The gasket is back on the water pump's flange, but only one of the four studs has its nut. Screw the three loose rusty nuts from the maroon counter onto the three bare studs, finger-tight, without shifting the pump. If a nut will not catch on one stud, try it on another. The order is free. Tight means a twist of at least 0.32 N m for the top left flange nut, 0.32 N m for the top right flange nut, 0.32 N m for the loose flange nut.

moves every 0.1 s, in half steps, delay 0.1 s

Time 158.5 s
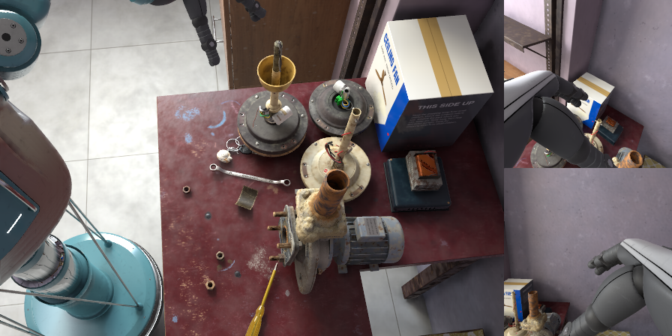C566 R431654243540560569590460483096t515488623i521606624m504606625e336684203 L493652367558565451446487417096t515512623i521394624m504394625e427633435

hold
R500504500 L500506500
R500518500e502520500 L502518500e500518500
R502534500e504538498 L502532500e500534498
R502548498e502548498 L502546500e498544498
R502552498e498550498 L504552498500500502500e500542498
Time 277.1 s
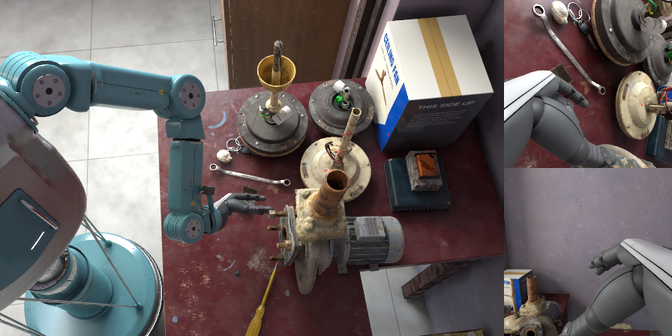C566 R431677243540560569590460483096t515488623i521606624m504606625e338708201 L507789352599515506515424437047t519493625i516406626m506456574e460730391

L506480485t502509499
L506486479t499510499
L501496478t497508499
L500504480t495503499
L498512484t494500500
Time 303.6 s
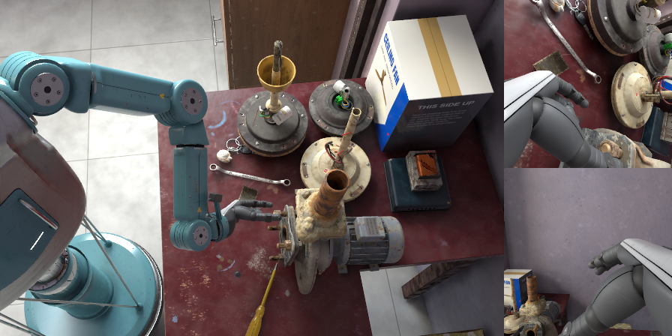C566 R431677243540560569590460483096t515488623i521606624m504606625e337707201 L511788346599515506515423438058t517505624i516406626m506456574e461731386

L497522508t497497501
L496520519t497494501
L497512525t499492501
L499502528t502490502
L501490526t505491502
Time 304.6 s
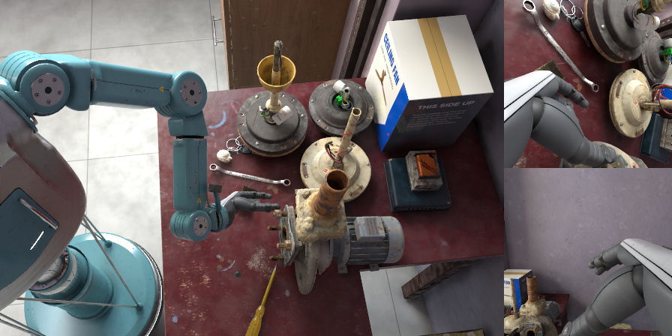C566 R431677243540560569590460483096t515488623i521606624m504606625e337707201 L511787351599515506515423438046t521492625i516406626m506456574e461729390

L503494473t498510499
L501504476t497507499
L498516480t496504499
L497522488t496501500
L496522500t496498500
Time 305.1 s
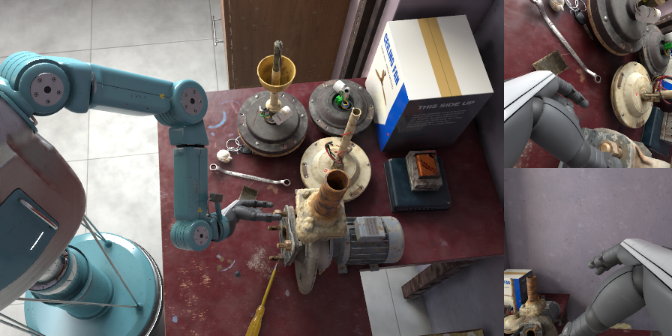C566 R431677243540560569590460483096t515488623i521606624m504606625e337707201 L511789345599514506515423438059t518505624i516406626m506456574e461732385

L495522511t497496501
L498518518t498495501
L499512524t501494501
L499500526t502492501
L501488526t505492501
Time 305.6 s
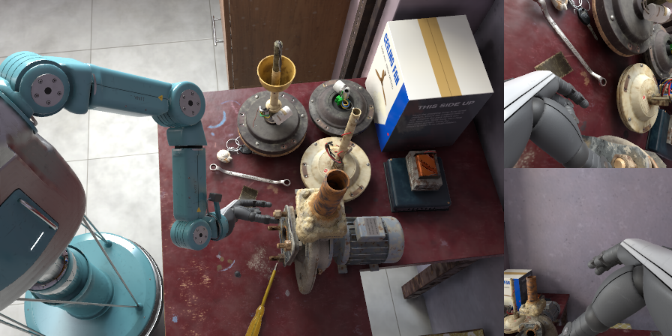C566 R431677243540560569590460483096t515488623i521606624m504606625e337707201 L510792349599515505515423437055t509501624i516406626m506456574e460732387

L504480520t508495501e510480519
L507474511t510499501
L508472497t510505500
L506474485t507508500
L505482477t503510499
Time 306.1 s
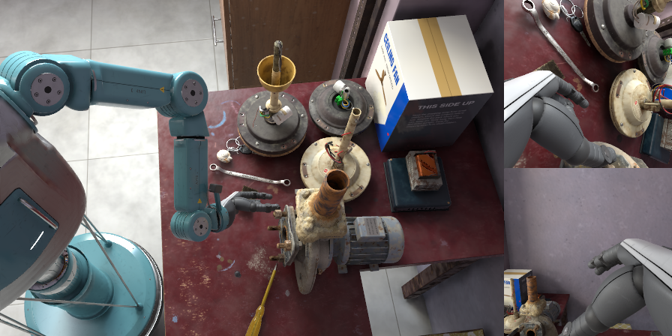C566 R431677243540560569590460483096t515488623i521606624m504606625e337707201 L511787351599515506515423438046t521492625i516406626m506456574e462728390

L503492473t498511499
L501504476t496508499
L500514480t495505499
L499520490t495502499
L498524498t497498500
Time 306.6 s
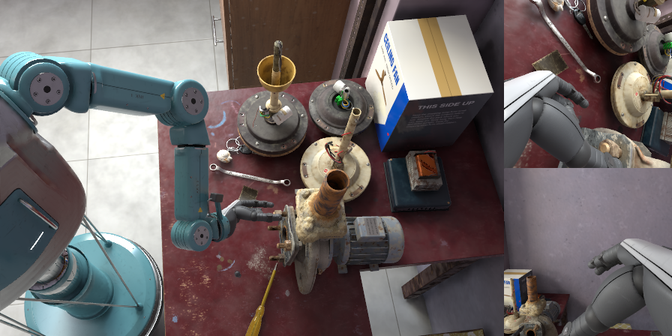C566 R431677243540560569590460483096t515488623i521606624m504606625e337707201 L511789346599514506515423438058t517504624i516406626m506456574e461731385

L495522509t498496501
L496520515
L499510512t501494501
Lt502494501
Lt503494501
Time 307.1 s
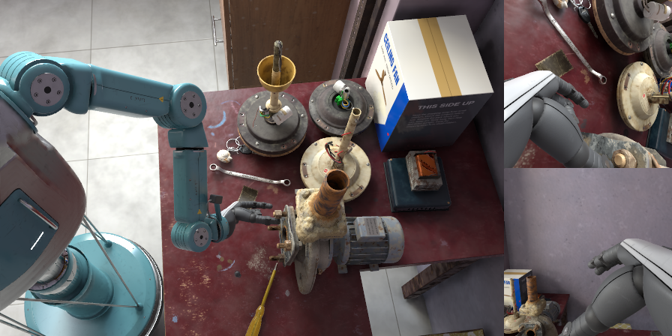C566 R431677243540560569590460483096t515488623i521606624m504606625e337707201 L511792347599515505515423438056t512502624i516406626m506456574e460732385

Lt504494501
L501500508
L500498516t505496501
L501496522
L503488524t506498501
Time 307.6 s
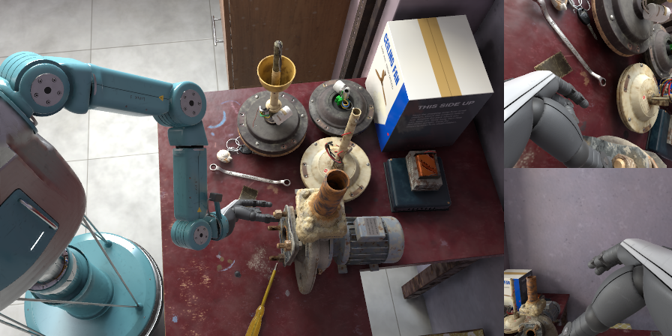C566 R431677243540560569590460483096t515488623i521606624m504606625e337707201 L510793349599515505515424437050t512496625i516406626m506456574e460731387

L504480520t507501500
L505474507t507504500
L505474495t505507499
L506478485t502509499
L505484477t499510499
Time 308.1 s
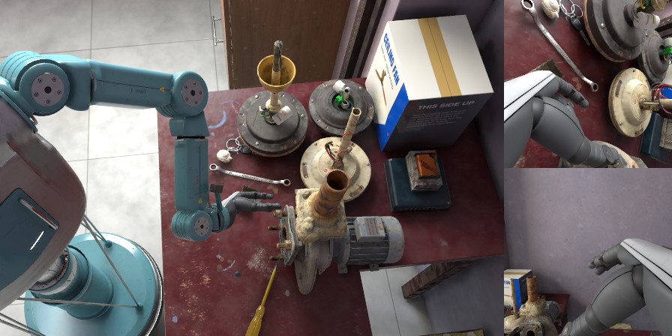C566 R431677243540560569590460483096t515488623i521606624m504606625e337707201 L512787351599514506515423438049t521496625i516406626m506456574e462728390

L503494473t497508499
L501504476t496504499
L498514482t496500500
L497520490t496498500
L496524500t498497500
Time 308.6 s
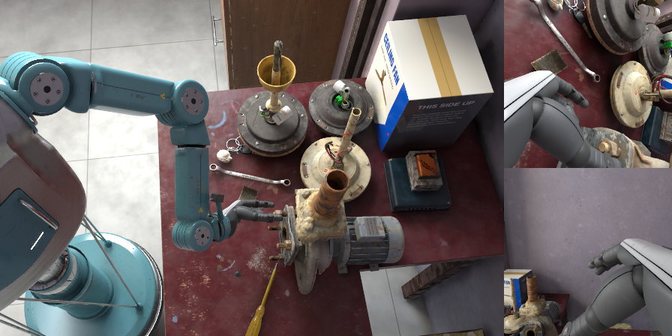C566 R431677243540560569590460483096t515488623i521606624m504606625e337707201 L512788345599514506515423438057t516503624i516406626m506456574e461731385

L495524509
L496520519t500495501
L499510524t501495501
L499500528t503494501
L501490526
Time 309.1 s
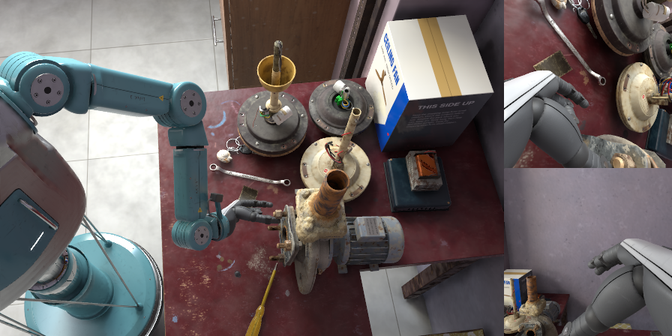C566 R431677243540560569590460483096t515488623i521606624m504606625e337707201 L511792349599515505515424437055t509501624i516406626m506456574e460731387

L504480520t508496501
L507474509t510501501
L508472499t510505501
L509474487t507509500
L507482477t503511499
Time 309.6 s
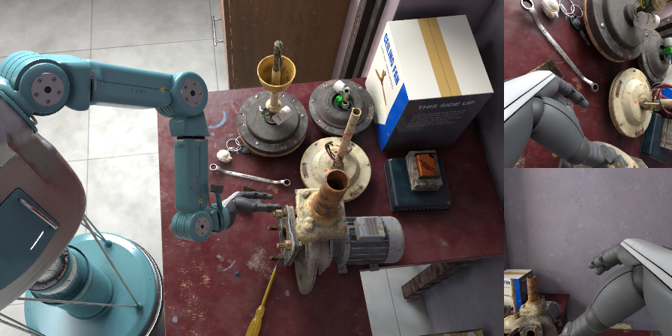C566 R431677243540560569590460483096t515488623i521606624m504606625e337707201 L512787351599515506515423437047t521493626i516406626m506456574e462729390

L503492471t499510499
L501504474t496508499
L500512482t495504499
L497520490t495501499
L496524500t496498500
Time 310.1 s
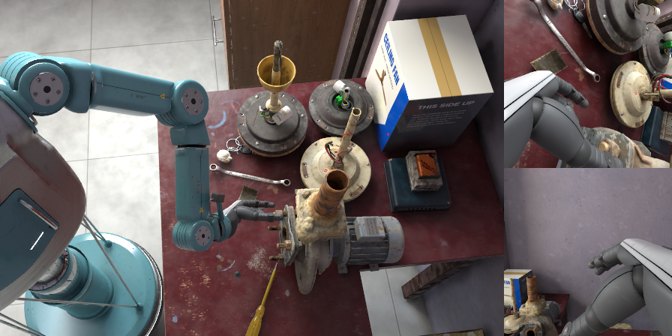C566 R431677243540560569590460483096t515488623i521606624m504606625e337707201 L512789345599515505515423438058t517504624i516406626m506456574e461731385

L497522510t498496500
L496518517t498494501
L497510525t500492501
L499502528t502492501
L501490526
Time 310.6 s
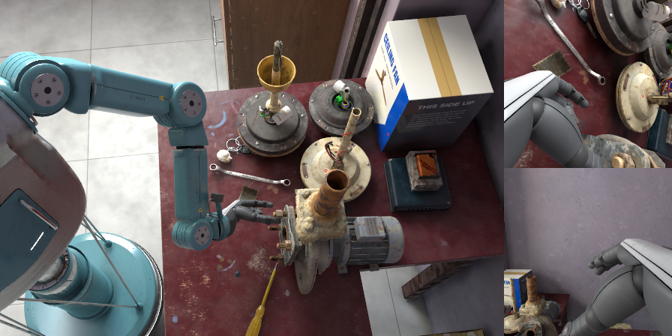C566 R431677243540560569590460483096t515488623i521606624m504606625e337708201 L511793349599515505515424437055t509501624i516406626m506456574e460731387

L505480522t508495502
L507474509t510500501
L508472497t510505501
L506474485t507508500
L507480477t502510499
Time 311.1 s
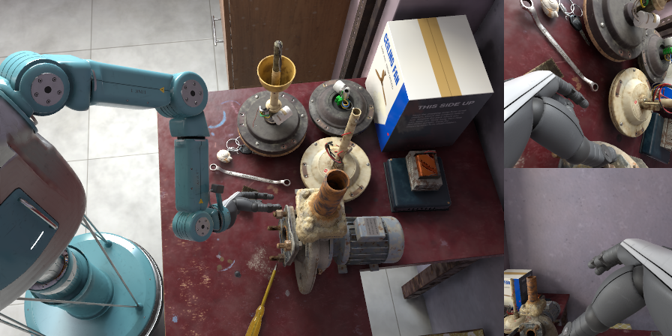C566 R431677243540560569590460483096t515488623i521606624m504606625e337707201 L512787351599515506515423437046t521492626i516406626m506456574e462729390

L505492473t498510499
L501504474t495509498
L500514480t494505499
L499520490t495502499
L496522500t496500500
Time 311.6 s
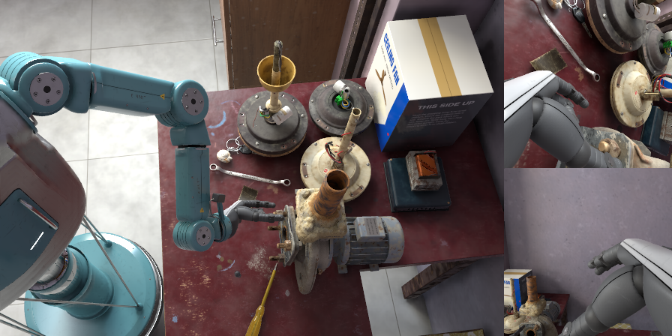C566 R431677243540560569590460483096t515488623i521606624m504606625e337707201 L512789345599515506515423438058t517504624i516406626m506456574e461731385

L495522511t498497500
L496518517t499495501
L497512525t500493501
L499500528t502493501
L501490526t505492502
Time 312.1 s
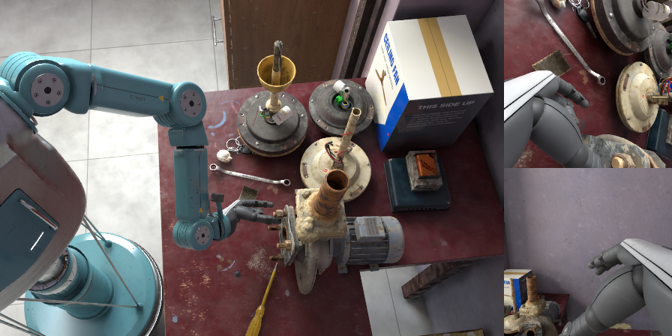C566 R431677243540560569590460483096t515488623i521606624m504606625e337708201 L511793349599515505515423437056t509502623i516406626m506456574e460731387

L504480520t508494502
L507472511t511499501
L508470499t511504500
L508474485t508508499
L507484477t503510499
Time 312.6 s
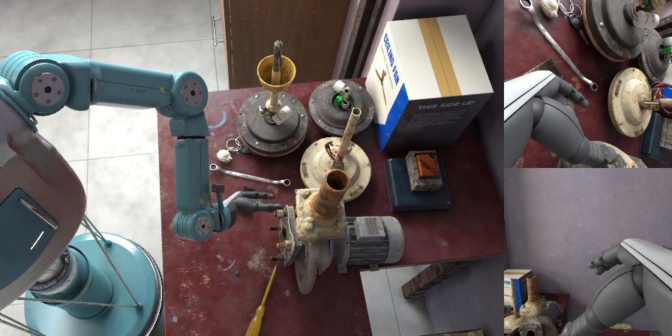C566 R431677243540560569590460483096t515488623i521606624m504606625e337707201 L512787351599515506515423437046t521492625i516406626m506456574e462729390

L503494473t499511499
L501504474t496508499
L500512480t495505499
L499520490t495502500
L496524500t496499500
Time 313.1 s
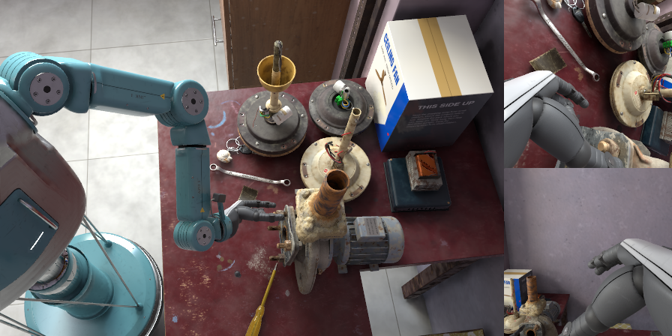C566 R431677243540560569590460483096t515488623i521606624m504606625e337707201 L513789346599515506515423438058t518504624i516406626m506456574e461731385

L495522511t497497501
L496518515t498494501
L497510512t499492501
Lt502491501
L500500504t503492501
